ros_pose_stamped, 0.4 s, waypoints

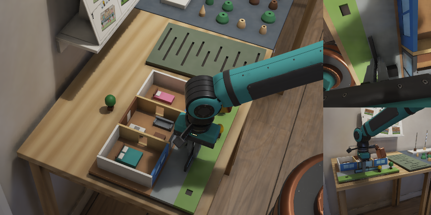R 633 59 798, 0 0 -100, 95 -31 0, 5. Camera 702 811 1830, 2 -66 -75, -99 -9 5
pose: {position: {x: 0.6329, y: 0.0593, z: 0.7983}, orientation: {x: 0.809, y: 0.587, z: 0.001, w: 0.003}}
gripper: {position: 0.0049}

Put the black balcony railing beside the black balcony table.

pose: {position: {x: 0.6323, y: 0.0595, z: 0.7970}, orientation: {x: 0.809, y: 0.588, z: 0.000, w: -0.001}}
gripper: {position: 0.0179}
